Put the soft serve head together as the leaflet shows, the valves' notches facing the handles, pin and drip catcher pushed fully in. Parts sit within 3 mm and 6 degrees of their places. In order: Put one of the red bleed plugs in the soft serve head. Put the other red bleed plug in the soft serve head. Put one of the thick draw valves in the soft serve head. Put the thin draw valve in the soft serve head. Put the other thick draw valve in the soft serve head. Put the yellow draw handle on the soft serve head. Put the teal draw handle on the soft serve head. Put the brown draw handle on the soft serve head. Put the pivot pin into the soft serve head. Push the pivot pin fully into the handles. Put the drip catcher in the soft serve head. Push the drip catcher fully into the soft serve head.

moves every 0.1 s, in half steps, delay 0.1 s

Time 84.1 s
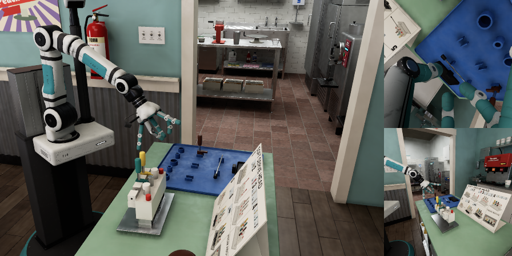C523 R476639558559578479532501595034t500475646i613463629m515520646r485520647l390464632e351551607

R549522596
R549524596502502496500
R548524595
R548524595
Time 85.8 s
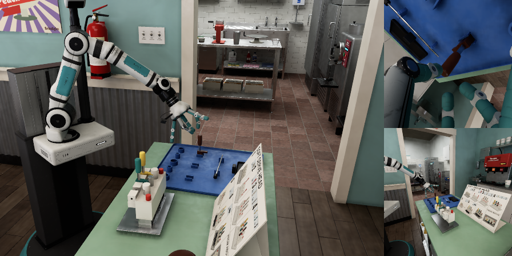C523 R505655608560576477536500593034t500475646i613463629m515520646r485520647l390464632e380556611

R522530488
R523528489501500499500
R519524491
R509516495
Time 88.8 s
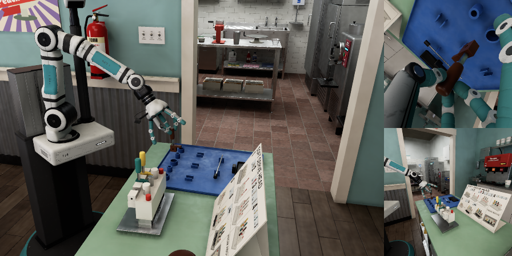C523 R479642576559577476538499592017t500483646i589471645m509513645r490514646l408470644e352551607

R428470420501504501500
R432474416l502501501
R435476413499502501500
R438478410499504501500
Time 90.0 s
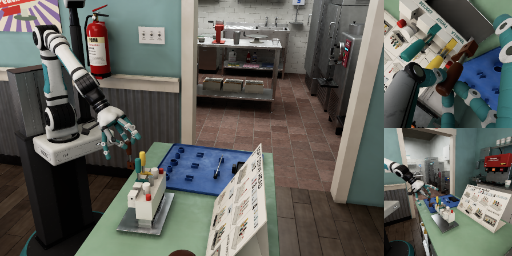C523 R444632516557578474544499590017t500483646i589471645m509513645r490513646l411471645e348551611

R479504393t500506497m498496498r502495498
R490508399499504501500t500507496m497495497r503494497
R503514410t500507497m498495498r503494497
R516516438t500508496m497494497r504493496
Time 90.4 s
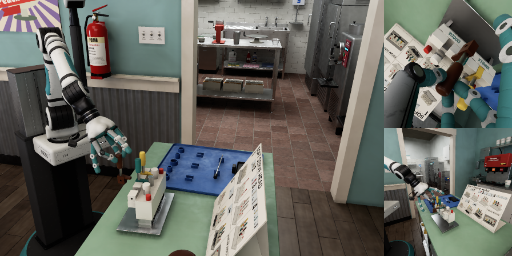C523 R441633494555579472545499589017t500483646i589471645m509513645r490514646l411471645e357552597

R524514470t500509496
R517506492t500510495m496493496r504492496
Rt500506497m498496498r502495498
R499498501
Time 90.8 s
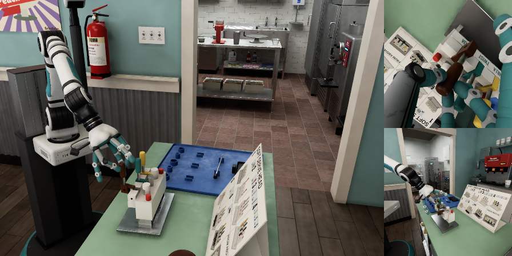C523 R445636487555579472546500589017t500483646i589471645m509513646r490514646l411471645e361554588

hold
Rr503494497
R503500500500498503500
R508500500498496507500
R511498500
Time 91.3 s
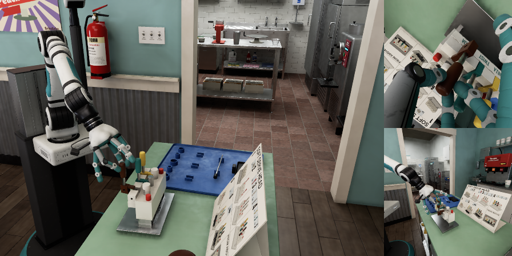C523 R445636487555579472545500589017t500483646i589471645m509513646r490514647l411471645e362554588

R511498500
R507498502
R504498504500498500500
R501498501499492499500
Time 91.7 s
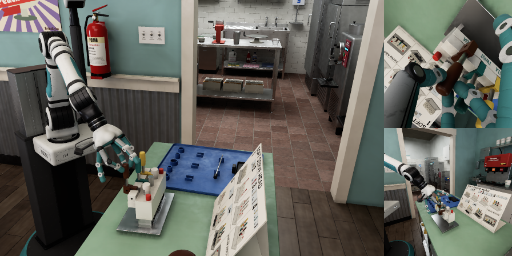C523 R448636487553580472544502590017t500483646i589471645m509513646r490514647l411471645e363554587

R504500496499484499500
R506502492500478500500
R510504490500476500500
R513500493501484499500
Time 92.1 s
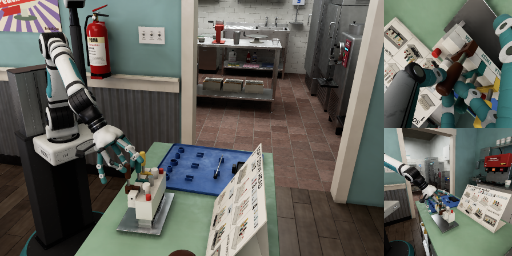C523 R449637487556580478534502594017t500483646i589471645m509513646r490514647l411471645e364555584

R516498496
R514498498
R511500498
R506500500
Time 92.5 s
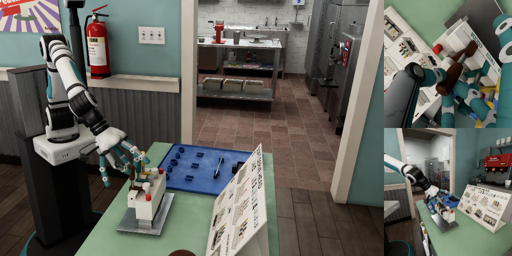C523 R453637485557580482528501596017t500483646i589471645m509513646r490514647l411471645e367557580

hold
R499500501
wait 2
Rt500505498m499496498r502496498
Rt500502499m500499499r501499499
Rt500499500m500501500r500501500
Rm500501500
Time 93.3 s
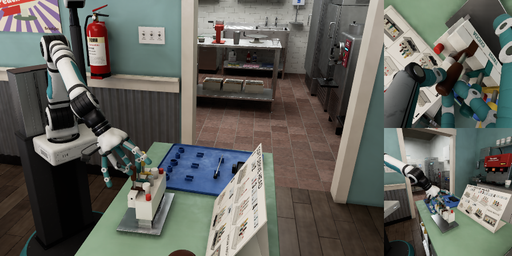C523 R454638485557580482528502596019t500482646i589471645m509513646r490515647l411471645e367557580

Rt500499500m501501500r499501500
Rt500499500m501501500
Rt500497500m502503500r498502500
Rt500494500i508498496m504505500r496505500l492498496
Ri513496493m504505501l487496492
Rt500496500i513496492l487496492
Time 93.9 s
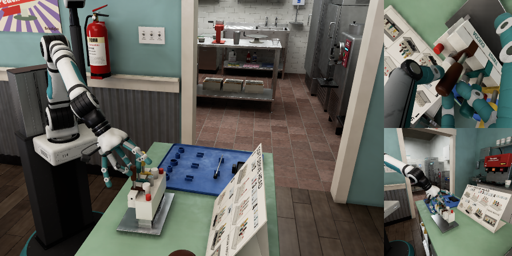C523 R454638485557580482528502596028t500477646i593470643m512517646r487518647l407470643e367557580

Ri513496491m502502501l487496491
Ri511497492l490497493
R496496501m501501500l492497494
R487484504i506498495l494498495
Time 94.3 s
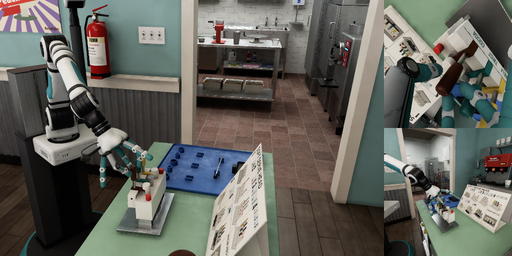C523 R454638485557580482528502596034t500475646i608465633m514520647r485520647l392465634e367557580

R479470506
R473456509
R471448510
R479450506l499500499
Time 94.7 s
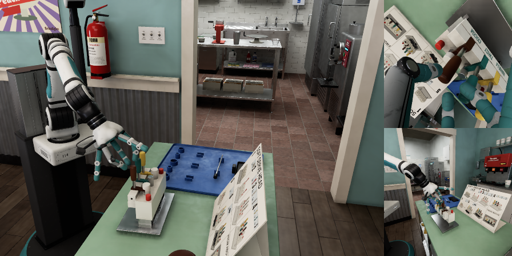C523 R450631487557580482528502596035t500475646i612464630m515520647r485520647l388464630e365556583

R491460503
R497478500
hold
hold
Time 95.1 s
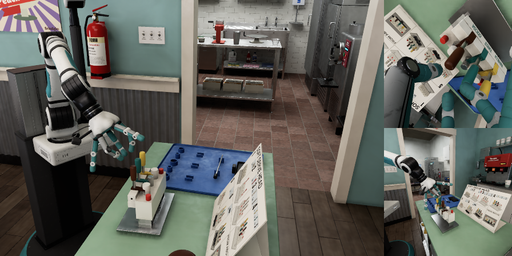C523 R448624487557580482528502596035t500475646i612464630m515520647r485520647l387464629e363555585

hold
Rt500497501m502503501r498503501
Rt500481506m511515505r489515505
Rt500462506m523532505r476534505
Rt500447500m529539501r469543500
Rt500454495m528539496r473537496
